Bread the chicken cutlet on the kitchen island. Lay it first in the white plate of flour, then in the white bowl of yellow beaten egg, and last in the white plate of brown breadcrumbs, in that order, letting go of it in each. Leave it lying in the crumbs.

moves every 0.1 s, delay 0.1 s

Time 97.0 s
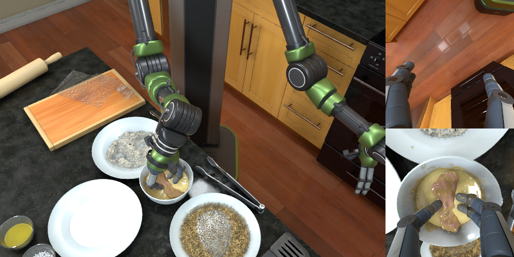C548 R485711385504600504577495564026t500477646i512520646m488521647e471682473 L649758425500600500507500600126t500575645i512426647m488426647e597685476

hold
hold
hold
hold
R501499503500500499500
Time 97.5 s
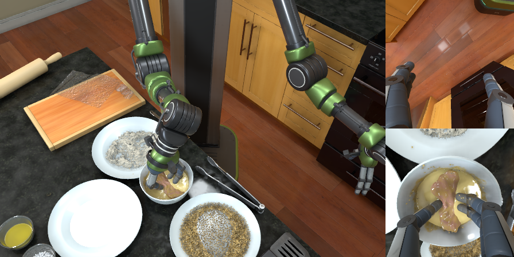C548 R485711385504600504577495564026t500477646i512520646m488521647e471682473 L649758425500600500507500600126t500575645i512426647m488426647e597685476

R503500504501500498500
R504501505502500497500
R505502505503500497500
R504503506503500497500
R504504506503500497500
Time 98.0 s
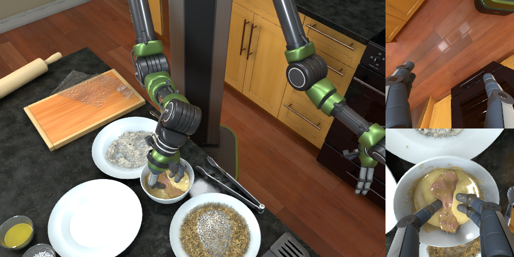C548 R487712386507600506577491564026t500477646i512520646m488521647e471682472 L649758425500600500507500600126t500575645i512426647m488426647e597685476

R504505505502500497500
R503506504502500497500
R503506504
R502506504
hold
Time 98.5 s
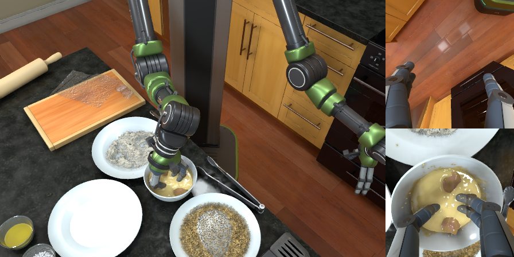C548 R488713387510599508576487563025t500477646i512519645m488520646e471682472 L649758425500600500507500600126t500575645i512426647m488426647e597685476

hold
hold
hold
hold
hold
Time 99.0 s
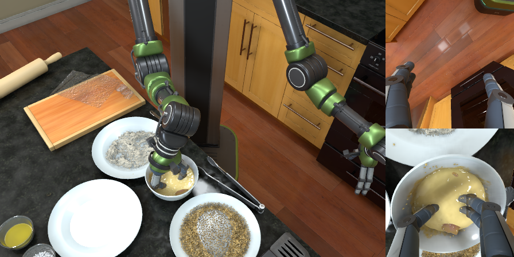C548 R488714387511599509576486563025t500477646i512519645m488519646e471683473 L649758425500600500507500600126t500575645i512426647m488426647e597685476

hold
hold
hold
hold
hold
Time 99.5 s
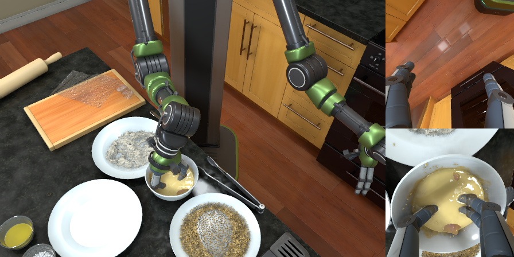C548 R488714387511599509576486563025t500477646i512519645m488519646e471683473 L649758425500600500507500600126t500575645i512426647m488426647e597685476

hold
R500502502
hold
hold
hold
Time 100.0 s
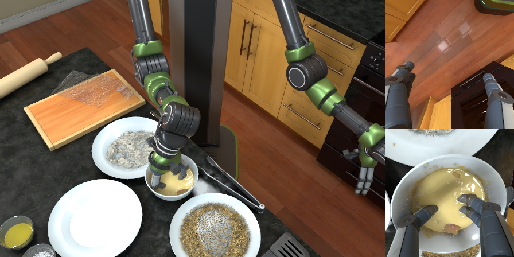C548 R488714387511599509576486563025t500477646i512519645m488519646e471683473 L649758425500600500507500600126t500575645i512426647m488426647e597685476

hold
hold
hold
R500500502499500501500
R500498502498500502500
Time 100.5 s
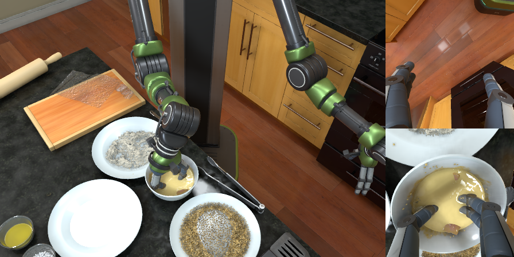C548 R488714387510599509576486563025t500477646i512519645m488519646e471683473 L649758425500600500507500600126t500575645i512426647m488426647e597685476

R501495502497500504500
R501493503496500505500
R500492503496500505500
R500493502496500505500
R500495501
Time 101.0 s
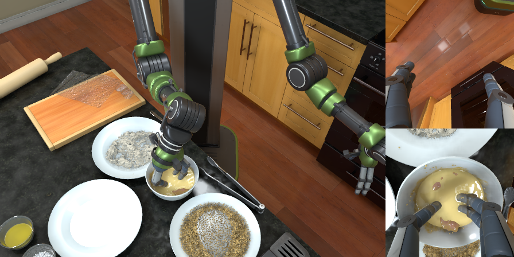C548 R488712388505600504577494564026t500478646i512520646m488521647e472683474 L649758425500600500507500600126t500575645i512426647m488426647e597685476

hold
R499498501t500503500
Rt500502500
Rm500499500
hold
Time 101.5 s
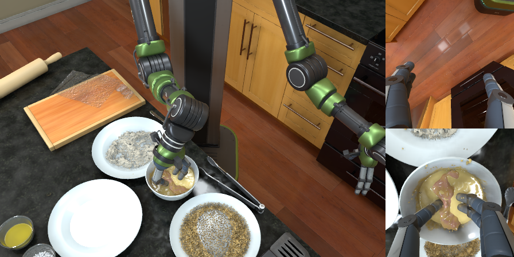C548 R488711388502600503577496564026t500478646i512520646m488522647e473684475 L649758425500600500507500600126t500575645i512426647m488426647e597685476

hold
hold
hold
hold
hold
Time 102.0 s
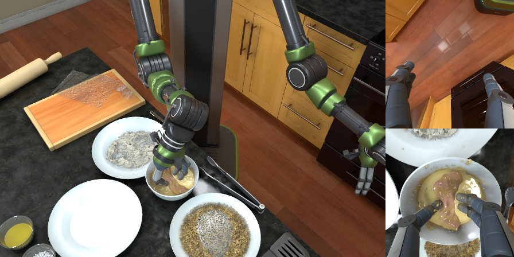C548 R488711388502600503577496564026t500478646i512520646m488522647e473684475 L649758425500600500507500600126t500575645i512426647m488426647e597685476

hold
hold
hold
hold
hold
